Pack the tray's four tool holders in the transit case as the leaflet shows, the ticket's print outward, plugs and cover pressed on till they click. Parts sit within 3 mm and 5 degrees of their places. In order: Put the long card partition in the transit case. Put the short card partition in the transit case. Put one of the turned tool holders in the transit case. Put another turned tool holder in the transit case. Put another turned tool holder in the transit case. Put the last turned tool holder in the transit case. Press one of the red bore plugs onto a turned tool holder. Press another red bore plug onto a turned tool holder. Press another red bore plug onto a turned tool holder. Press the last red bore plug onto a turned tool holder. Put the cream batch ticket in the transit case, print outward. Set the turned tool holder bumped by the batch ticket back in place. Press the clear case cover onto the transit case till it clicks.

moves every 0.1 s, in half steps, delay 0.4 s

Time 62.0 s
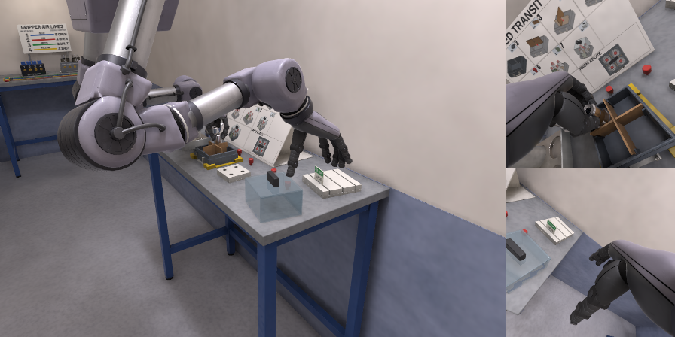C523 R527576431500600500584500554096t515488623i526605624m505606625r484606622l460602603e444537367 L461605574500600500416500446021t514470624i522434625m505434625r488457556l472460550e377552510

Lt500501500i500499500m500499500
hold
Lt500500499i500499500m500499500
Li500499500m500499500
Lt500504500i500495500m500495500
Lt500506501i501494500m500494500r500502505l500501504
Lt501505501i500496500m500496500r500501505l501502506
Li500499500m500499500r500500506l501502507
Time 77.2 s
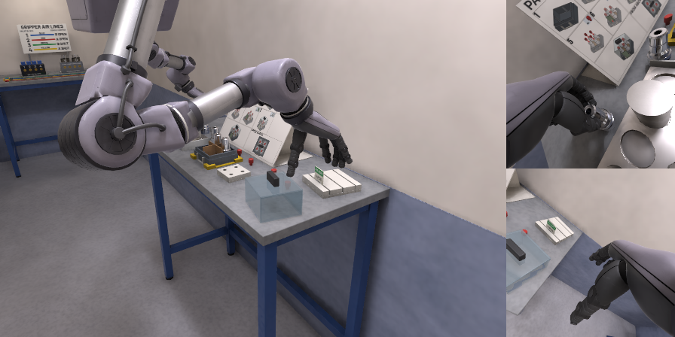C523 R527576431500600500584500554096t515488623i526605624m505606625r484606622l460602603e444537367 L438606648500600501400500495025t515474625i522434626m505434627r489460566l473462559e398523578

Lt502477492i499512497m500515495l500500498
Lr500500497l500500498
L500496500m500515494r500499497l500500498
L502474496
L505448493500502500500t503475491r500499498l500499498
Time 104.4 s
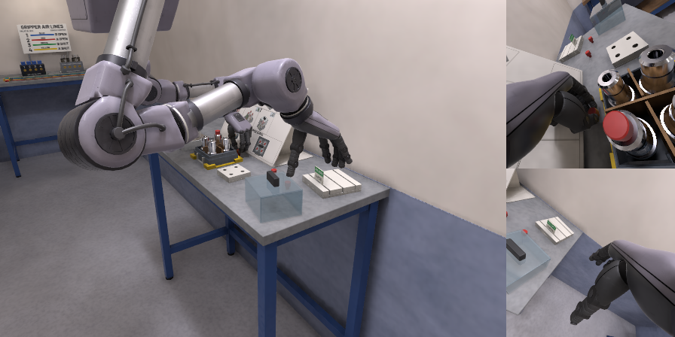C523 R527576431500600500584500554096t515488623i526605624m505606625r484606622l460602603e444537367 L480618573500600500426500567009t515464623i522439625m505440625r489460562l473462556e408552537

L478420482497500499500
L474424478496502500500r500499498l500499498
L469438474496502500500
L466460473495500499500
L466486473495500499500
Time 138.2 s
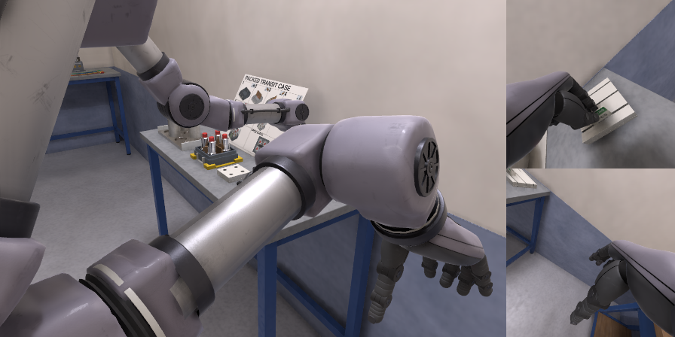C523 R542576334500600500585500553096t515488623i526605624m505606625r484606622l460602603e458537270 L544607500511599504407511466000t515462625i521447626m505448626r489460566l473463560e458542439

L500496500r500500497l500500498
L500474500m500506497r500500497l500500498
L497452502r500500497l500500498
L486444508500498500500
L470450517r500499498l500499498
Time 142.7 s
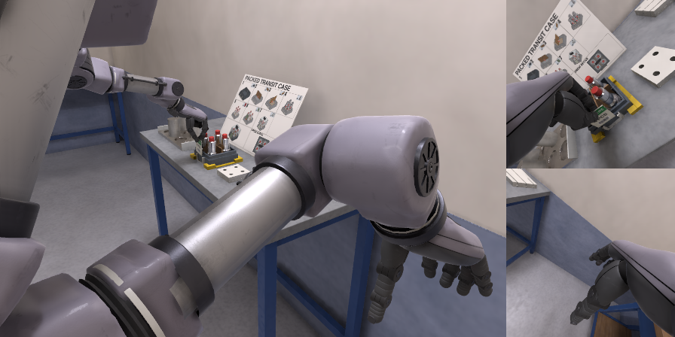C523 R542576334500600500585500553096t515488623i526605624m505606625r484606622l460602603e458537270 L445601556501598518412509453000t515460624i521448625m505448625r488458556l472460551e386526471

L505500493
L504500491
L501502497494502497500
L496504505487502494500
L495502512485500490500
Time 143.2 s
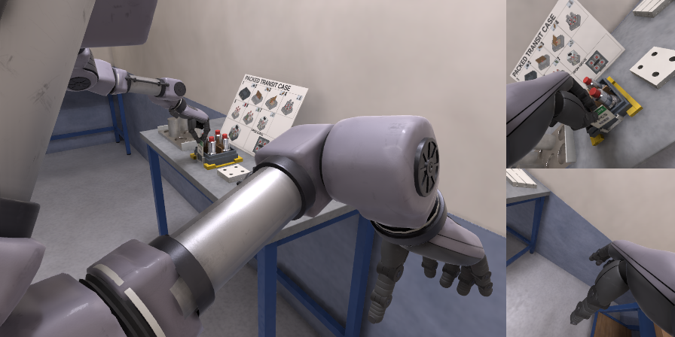C523 R542576334500600500585500553096t515488623i526605624m505606625r484606622l460602603e458537270 L447602556501598517412509454000t515460624i521448625m505448625r488458556l472460551e388527471

L494502510485500490500
L495504507489500493500
L498504504494498497500
L498506501496498498500
L497508502497498499500i499509497m500505498r500499500l500499500
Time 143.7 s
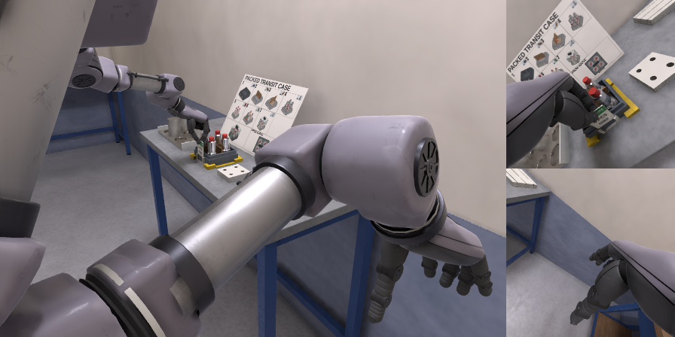C523 R542576334500600500585500553096t515488623i526605624m505606625r484606622l460602603e458537270 L447603556507599509412510454000t515460624i521448625m505448625r488458556l472460551e390526473

L497510502
L498510501
L500512500
L498512501
L498512501
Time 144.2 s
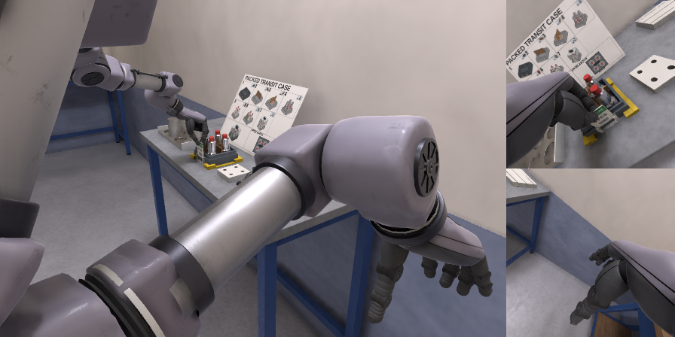C523 R542576334500600500585500553096t515488623i526605624m505606625r484606622l460602603e458537270 L446604556510599504413510452000t515460624i521448625m505448625r488458556l472460551e394525475

L498510501
hold
hold
Lt502488496i499508497m500504498
Lt501494498i500504499m500502499
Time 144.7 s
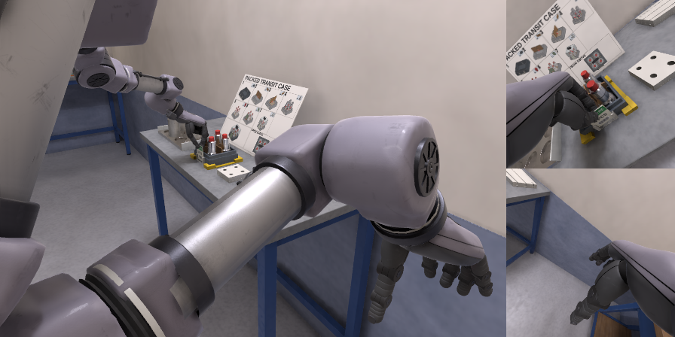C523 R542576334500600500585500553096t515488623i526605624m505606625r484606622l460602603e458537270 L446607557510599504413510452000t515460624i521448626m505448625r488457556l472459551e397526476

Lt500501500i500499500m500499500
hold
Lm500499500
L500500500t500500499i500499500m500499500
Lt500501500i500498500m500498500
Lt500503500i500497500m500496500
Lm500496500
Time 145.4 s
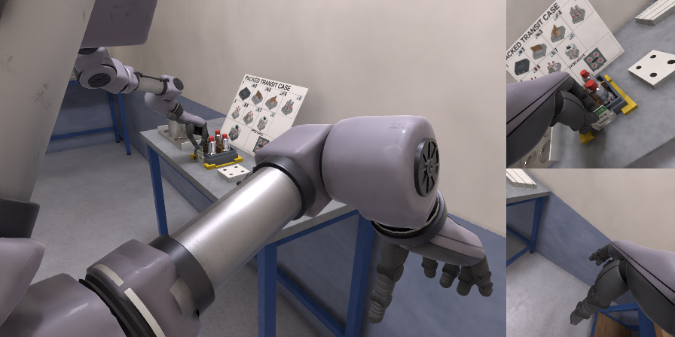C523 R542576334500600500585500553096t515488623i526605624m505606625r484606622l460602603e458537270 L446608556509599504413510452000t515462624i521447626m505448625r488457556l472459551e397526476

Lt500501500m500496500
Lt500499500
L500482500t500498500
L501456502t500498500
L502436499r500501501l500500501
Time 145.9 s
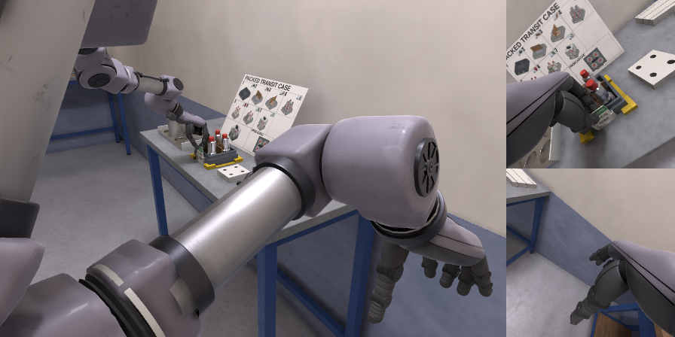C523 R542576334500600500585500553096t515488623i526605624m505606625r484606622l460602603e458537270 L446608556509599504413510452005t515464624i521444626m505444625r488457556l472459551e397526476

L507432492t500501500i500498499r500502504l500501504
L518444471t500505500i501495499m500496500r500501505l501503505
L535462452500502500500t500508500i501491499m500493500r500501505l501502506
L550478430498504501500t500511500i501490500m500490500r500501505l500502505
L559490418498504501500r500501504
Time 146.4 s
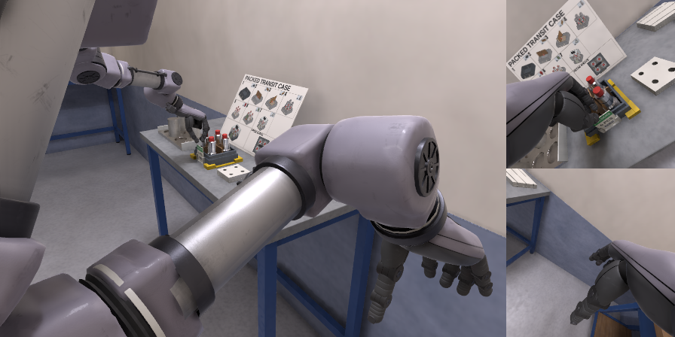C523 R542576334500600500585500553096t515488623i526605624m505606625r484606622l460602603e458537270 L446599557509599504413510452005t515463624i521443626m505442625r488457556l472459551e390523476

L564494410498506501500r500501504
L563498413l500500501
L565498412498504501500
L566498410498506501500
L566496410498506501500
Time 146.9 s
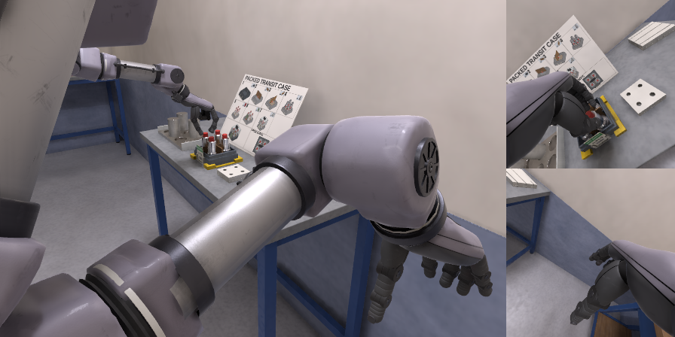C523 R542576334500600500585500553096t515488623i526605624m505606625r484606622l460602603e458537270 L456590542508600504412509454025t515473624i522433625m505433625r489459564l473462559e379520472

L565496412499506503500
L565498412
L564498410498506501500
L562496411498506501500
L564496410499506503500
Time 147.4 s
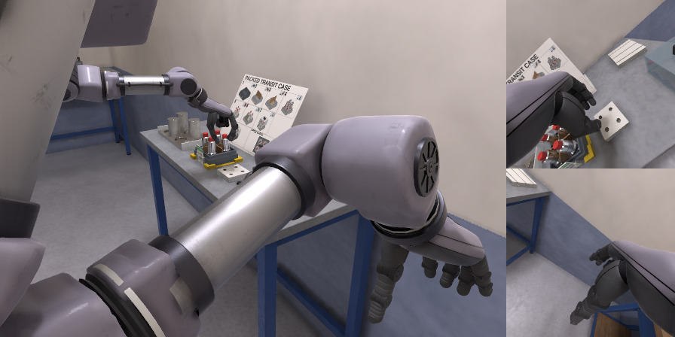C523 R542576334500600500585500553096t515488623i526605624m505606625r484606622l460602603e458537270 L473589519507600503410507458028t515475624i522432625m505432625r489460566l473462559e382533460

L568498409499504503500
L565498412499504503500
L562498414499506503500
L559500418499506503500
L547510434
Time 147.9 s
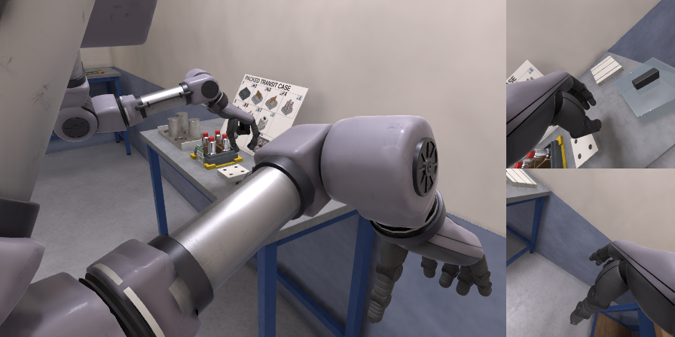C523 R542576334500600500585500553096t515488623i526605624m505606625r484606622l460602603e458537270 L488588497506600502408506462028t515475624i522432625m505432625r489460566l473462559e399550438

L533520456498502501500
L516518479
L507510492500502500500
hold
hold
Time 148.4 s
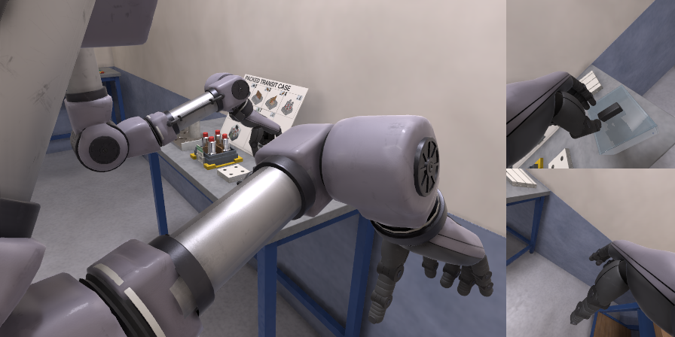C523 R542576334500600500585500553096t515488623i526605624m505606625r484606622l460602603e458537270 L505589473503600502406504466028t515475624i522432625m505432625r489460566l473462559e422556412

L487498521500492500500t500501500i500498500m500499500
L471496546500482500500t500505500i500495500m500495500
L457494573500474500500
L450494586500468500500
L445496593501464502500
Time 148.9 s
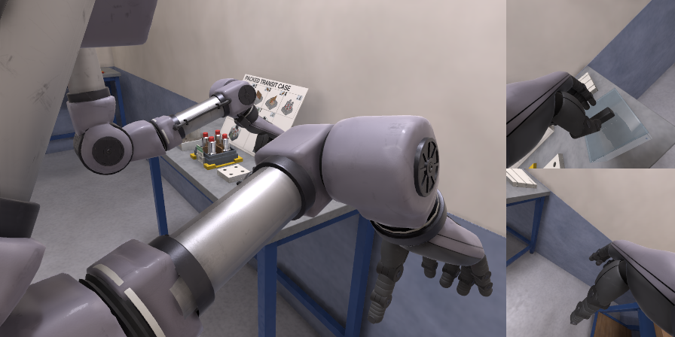C523 R542576334500600500585500553096t515488623i526605624m505606625r484606622l460602603e458537270 L507591470503600501406503467028t515475624i522432625m505432625r489460566l473462559e425556409

L444496592499464503500
L445498593498464501500
L444496596500464500500
L445496593501464502500
L444496592501464502500
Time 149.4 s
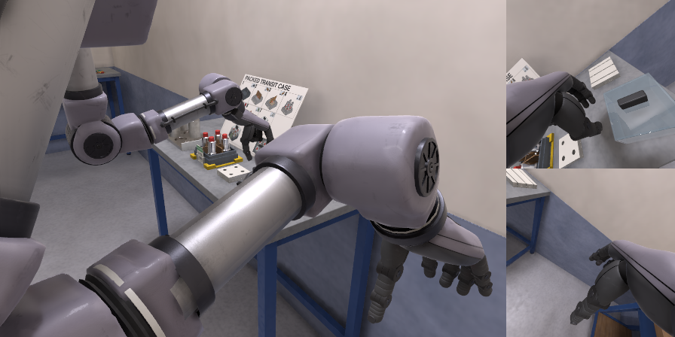C523 R542576334500600500584500553096t515488623i526605624m505606625r484606622l460602603e458537270 L498590486503600502415503448037t515479624i523427625m505427625r489460566l473462559e413555424

L443498594501464502500
L443498594501466502500
L445498593500466500500
L445496593500464500500
L443496594501464502500
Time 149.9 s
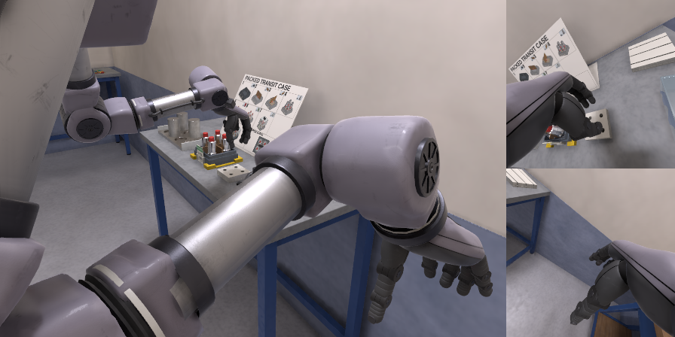C523 R542576334500600500585500553096t515488623i526605624m505606625r484606622l460602603e458537270 L481589514501600501440501420038t515480624i523427625m505427625r489460566l473462559e402549444

L445498593501464502500
L443502594501464502500
L443504594501464502500
L450508586500468500500
L454512577500470500500
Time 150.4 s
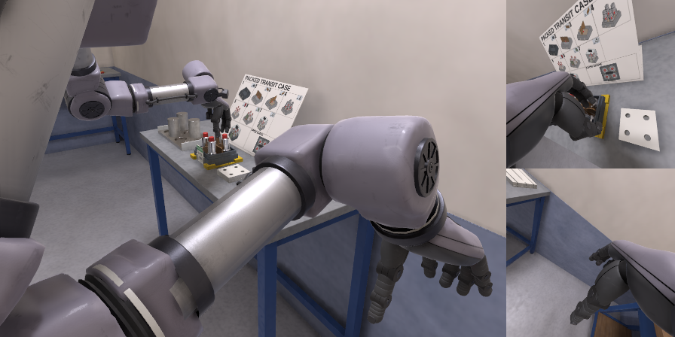C523 R542576334500600500585500553096t515488623i526605624m505606625r484606622l460602603e458537270 L467588539500600500468500405038t515480624i523427625m505427625r489460566l473462559e399541459

L467522556501478502500
L480528534501486502500
L494522513
hold
hold
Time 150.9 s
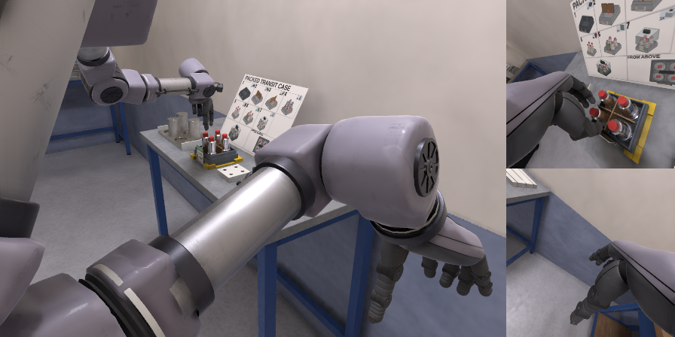C523 R542576334500600500585500553096t515488623i526605624m505606625r484606622l460602603e458537270 L452590563500600499499499400038t515480624i523427625m505427625r489460566l473462559e407535470

hold
hold
L502514499
L503528498
L502536496
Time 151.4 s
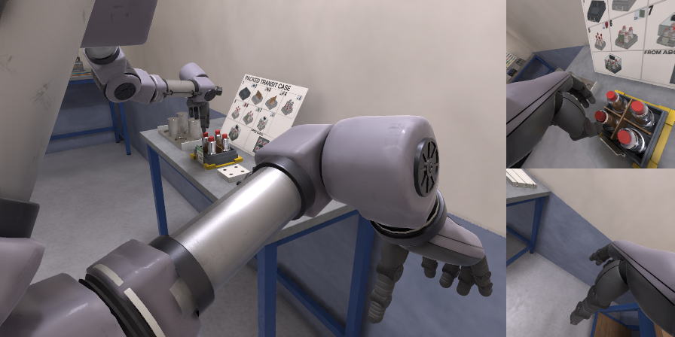C523 R542576334500600500585500553096t515488623i526605624m505606625r484606622l460602603e458537270 L450594568500600499505499400038t515480624i523427625m505427625r489460566l473462559e412534471

L502536499
L500538500
L502534499
L501522497
hold
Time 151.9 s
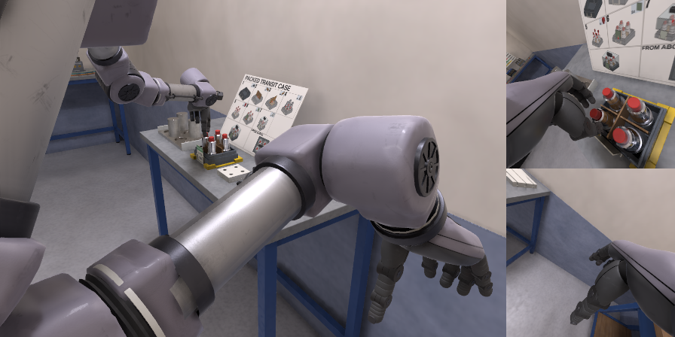C523 R542576334500600500585500553096t515488623i526605624m505606625r484606622l460602603e458537270 L450598567500600499505500400038t515480624i523427625m505427625r489460566l473462559e415535471

hold
Lt500499500i500501500m500501500
Lt500495500i500504500m500505500
Lt500492500i499508500m500508500
Lt500490500i499510500m500510500
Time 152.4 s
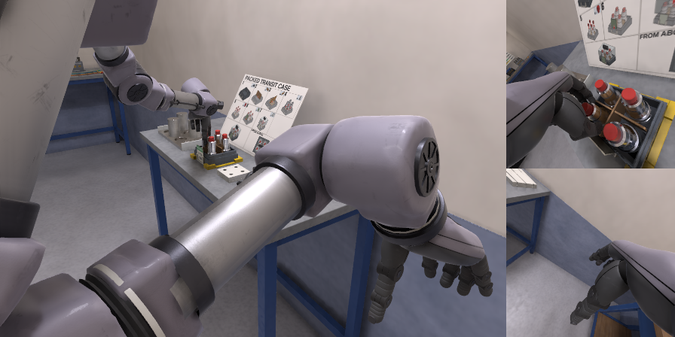C523 R542576334500600500585500553096t515488623i526605624m505606625r484606622l460602603e458537270 L450605567500600500505500400038t515480624i523427625m505427625r489460566l473462559e420535470

Lt500499500i500501500m500501500
Lt501488497i500505498m500504498r500500498l500500499
Lt503473490i499511496m500510495r500500497l500500497
Lt504465485i499517494m500516493
Lm500515493r500500497
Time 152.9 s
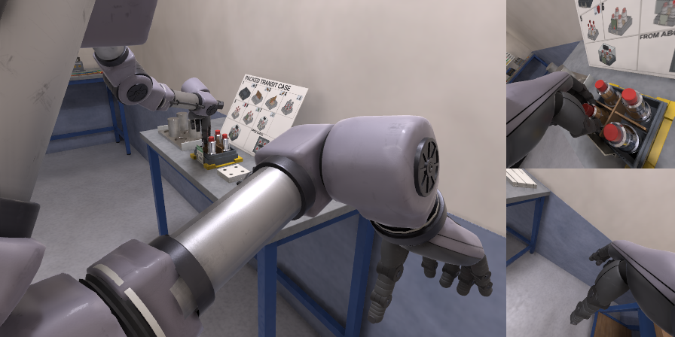C523 R542576334500600500585500553096t515488623i526605624m505606625r484606622l460602603e458537270 L450605567500600500505500400025t515474624i522433626m505434626r489460566l473462559e419535470

Lt504466485i498520493m500518492r500500497l500500498
Ll500500498
Lr500500497l500500498
Ll500500498
hold
L499496503r500499497l500499498
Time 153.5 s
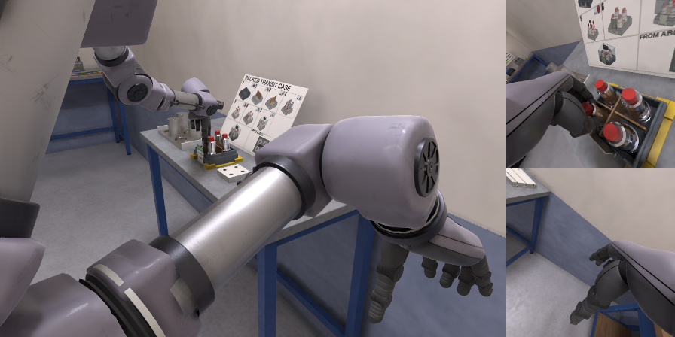C523 R542576334500600500585500553096t515488623i526605624m505606625r484606622l460602603e458537270 L450605567500600500505500400021t515470623i522433625m505434624r489460562l473462556e419535470

L498494501
L498492501
L497496499r500499499l500499499
L497500499
L498504501
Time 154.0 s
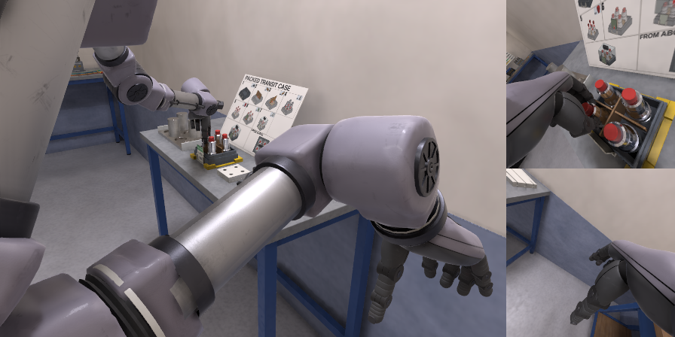C523 R542576334500600500585500553096t515488623i526605624m505606625r484606622l460602603e458537270 L450605567500600500505500400021t515470623i522433625m505434624r489460559l473462553e419535470

L500504500r500499499l500499499
Lt503474490i499515496m500514495r500499500
L500500500t501491498i500505499m500505499
Lt500501500i500499500m500499500r500501501l500501501
Lr500501500
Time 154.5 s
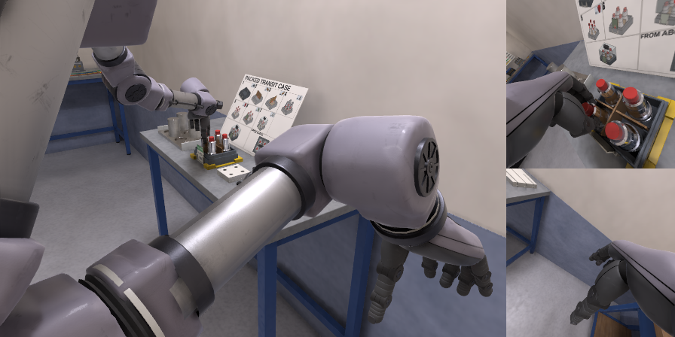C523 R542576334500600500585500553096t515488623i526605624m505606625r484606622l460602603e458537270 L450605567500600500505500400021t515470623i522433625m505434624r488458556l472461552e419535470

Li500499500
Lt500500499i500499500m500499500
Lt500502500i500497500m500497500
Lt500503500i500496500m500496500
Lt500503500i500497500
Lt500503500i500499500m500499500r500501503l500500502
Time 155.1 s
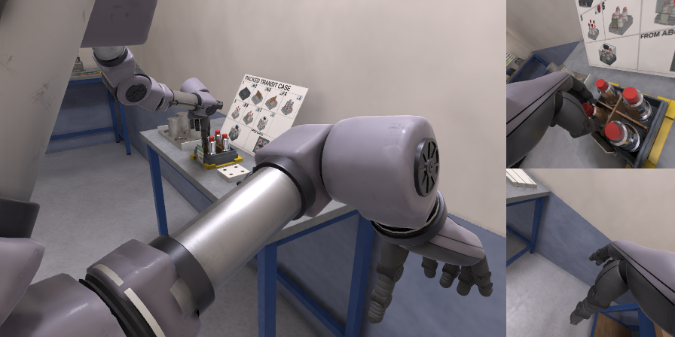C523 R542576334500600500585500553096t515488623i526605624m505606625r484606622l460602603e458537270 L450605567500600500505500400026t515473624i522432625m505432625r488458556l473461552e419535470

Li500501500r500501505l500501504
Lt500501501r500502506l500501505
Lr500501506l500501505
L500496500r500500505
L500476500l500500502
L502454499r500500502l500500501
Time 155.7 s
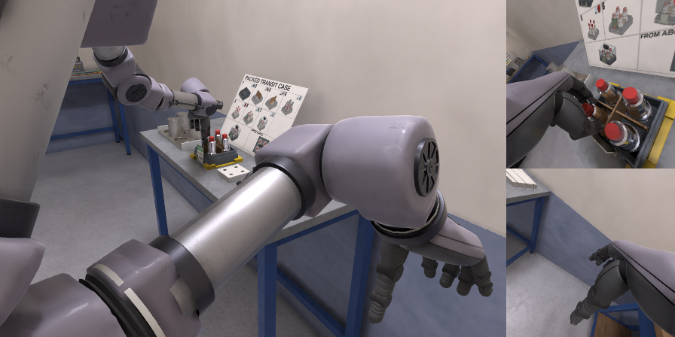C523 R542576334500600500585500553096t515488623i526605624m505606625r484606622l460602603e458537270 L450605567500600500505500400033t515477624i523428625m505429625r488459558l473461554e419535470

L503440494500502500500
L511442482500506500500t500498500i500501500m500501500
L520454463500514500500t501497499
L535470443500522500500t501487497i500506499m500505499r500500498l500500499
L544482424500530500500t500499500i500502500m500502500r500500501l500500501
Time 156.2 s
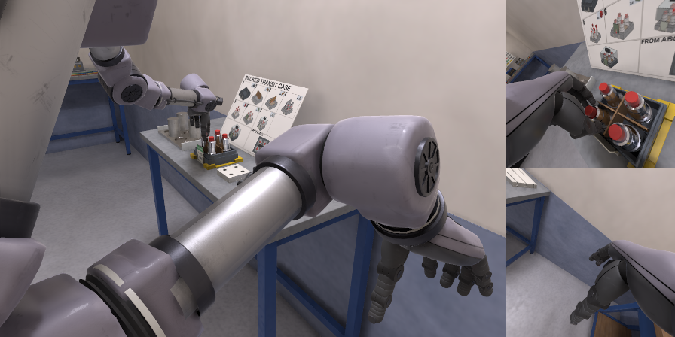C523 R542576334500600500585500553096t515488623i526605624m505606625r484606622l460602603e458537270 L450600567500600500505500400033t515477624i523429625m505429625r489460565l473462559e415535470

L553488415500534500500t500494499i500503499m500503499r500500499l500500499
L554492409499534498500t501487496i499507498m500507498r500499498l500500498
L556496408499534498500t500504501i500499501m500499501r500500501l500500501
L557500406499536498500t500507502r500500501l500500501
L555502407500536500500
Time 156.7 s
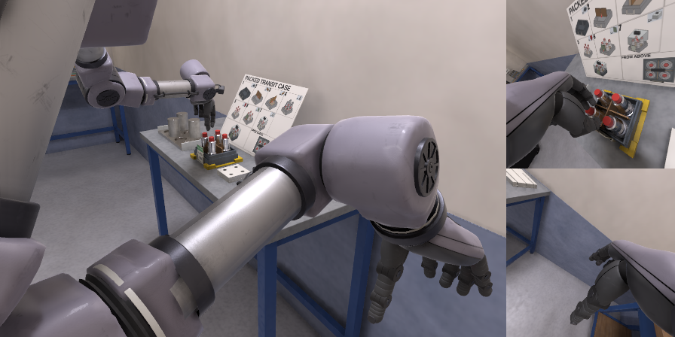C523 R542576334500600500585500553096t515488623i526605624m505606625r484606622l460602603e458537270 L457589555500600501490501401022t515469623i522433625m505432624r489460565l473462559e403537466

L554500409500536500500
L556500408499536498500
L555500411499534498500
L556500408499534498500
L556500408499536498500
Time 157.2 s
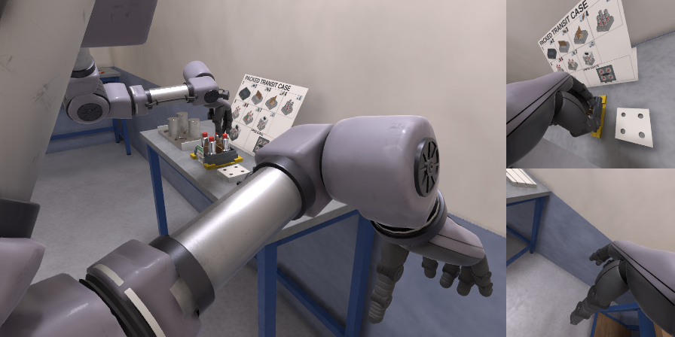C523 R542576334500600500585500553096t515488623i526605624m505606625r484606622l460602603e458537270 L471588531500600502459502409026t515473624i522432626m505432625r489460566l473462559e398543454

L556500408500536500500
L554500409500534500500
L555500411499534498500
L553498412499534498500
L553498412499534498500
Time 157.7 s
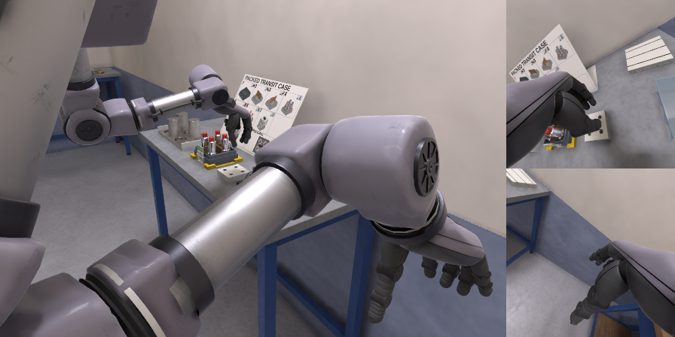C523 R542576334500600500585500553096t515488623i526605624m505606625r484606622l460602603e458537270 L486588507502600502432503426027t515474625i522432626m505431625r489460566l473462559e404551438

L549500417497532499500
L544504429497528499500
L531514450500520500500
L519524469500512500500
L507520484
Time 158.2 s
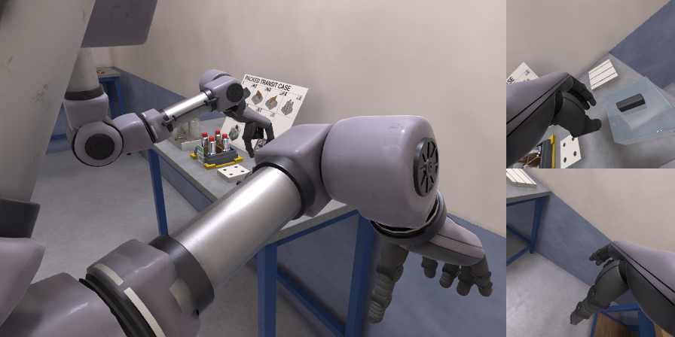C523 R542576334500600500585500553096t515488623i526605624m505606625r484606622l460602603e458537270 L499587485503600503414504449027t515474625i522432626m505431625r489460566l473462559e417556419

L501508495
hold
hold
L500510500500502500500
L500522500
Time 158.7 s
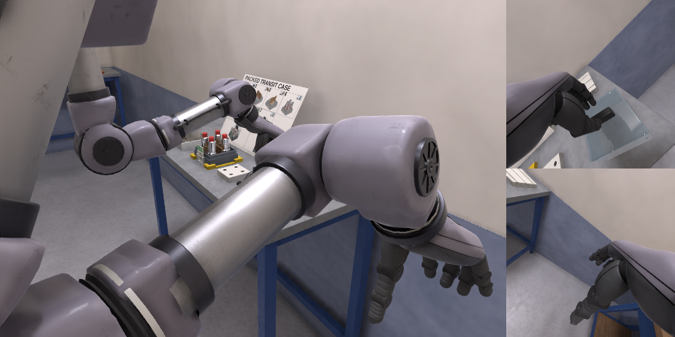C523 R542576334500600500585500553096t515488623i526605624m505606625r484606622l460602603e458537270 L507591470503600502406503466027t515474625i522432626m505431625r489460566l473462559e425556409

L500530500
L500534500t500497500i500503500m500502500
L500532500t500494500i499506500m500505500
L498526501t500494500i499507500m500505500
L498516501t500495500i499507500m500505500
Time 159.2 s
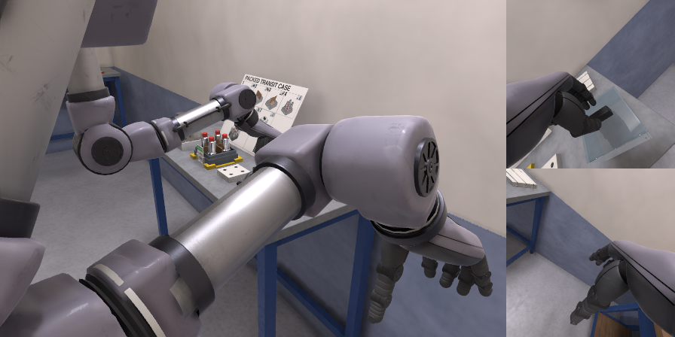C523 R542576334500600500585500553096t515488623i526605624m505606625r484606622l460602603e458537270 L507594470503600501406503467027t515474625i522432626m505431625r489460566l473462559e424556409

Lt500495500i500502500m500505500
Lt500495500i500501499m500505500
Lt500500499m500505500
Lt501487495i499511497m500506497r500500499l500500499
Lt503473488i498518494m500513493r500500497l500500497
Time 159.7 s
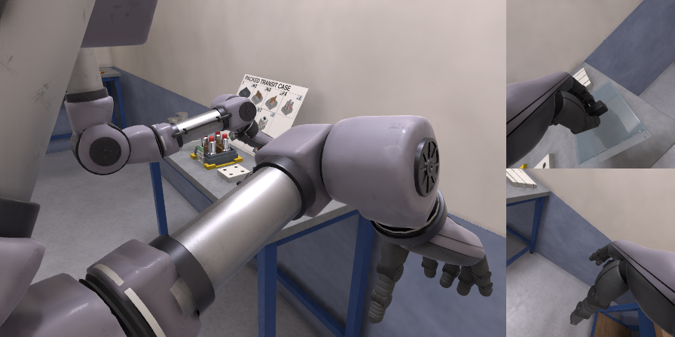C523 R542576334500600500585500553096t515488623i526605624m505606625r484606622l460602603e458537270 L507601470503600501406503467015t515468625i522438626m505437625r489460566l473462559e423556409

Lt505462481i498522492m500517490
Lr500500497
Lr500500497l500500498
Ll500500498
L501496502r500500497l500500498
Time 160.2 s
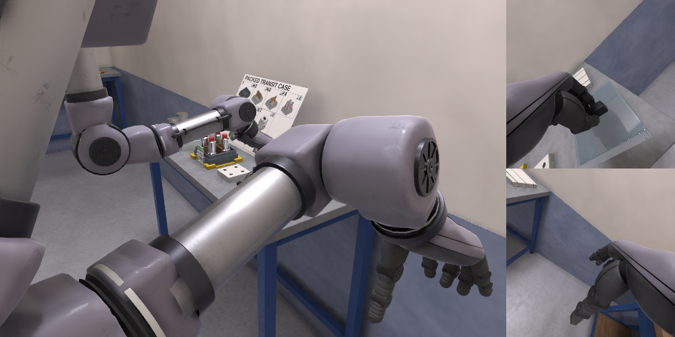C523 R542576334500600500585500553096t515488623i526605624m505606625r484606622l460602603e458537270 L507601470503600501406503467011t515466624i522441625m505440625r489460565l473462558e423556409

L495482512r500499497l500500498
L488464528500498500500
L475456553500496500500i498521491r500499498l500499498
L464458574500494500500
L456460585500494500500r500499498l500499498
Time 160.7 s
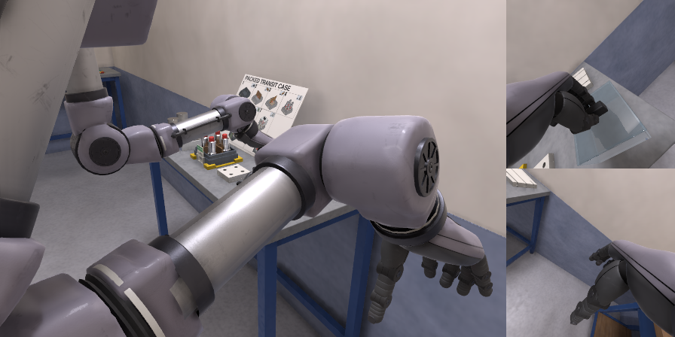C523 R542576334500600500585500553096t515488623i526605624m505606625r484606622l460602603e458537270 L507600470503600501406503467009t514465624i521441626m505441625r489460560l473462555e423556409

L453460591500494500500
L455462590500494500500
L453464591500494500500r500499499l500499499
L453464591500494500500
L455464590500492500500
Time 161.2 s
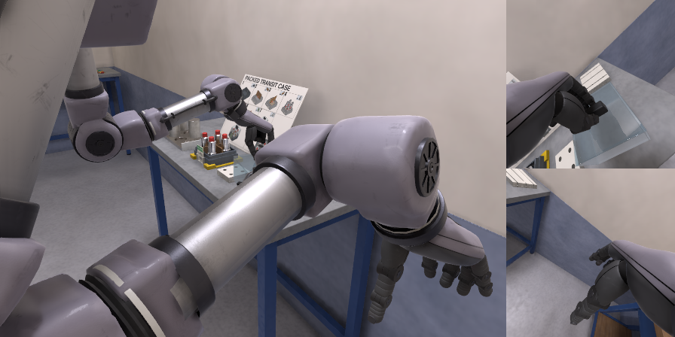C523 R542576334500600500584500553096t515488623i526605624m505606625r484606622l460602603e458537270 L499590487503600502407503463009t514465624i522441626m505441625r488458557l473461552e414555426

L455462590502492499500
L455462590502494499500
L454464589500494500500
L453462591500494500500
L455464590500494500500
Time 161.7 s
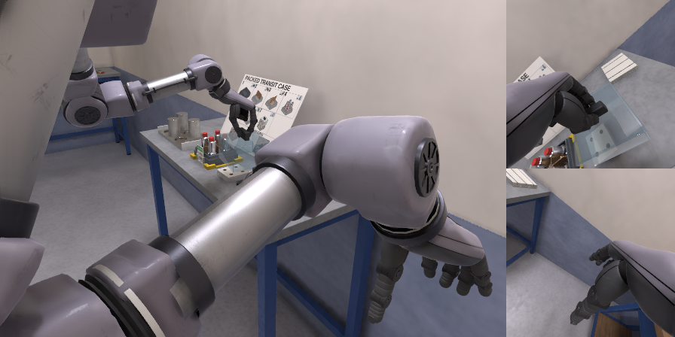C523 R542576334500600500585500553096t515488623i526605624m505606625r484606622l460602603e458537270 L487580512503600501410503457009t514465624i522441626m505441625r488457555l472460551e398544453

L453468591500492500500
L453480591502492499500
L452492594502494499500
L452506594500494500500
L457514589500492500500
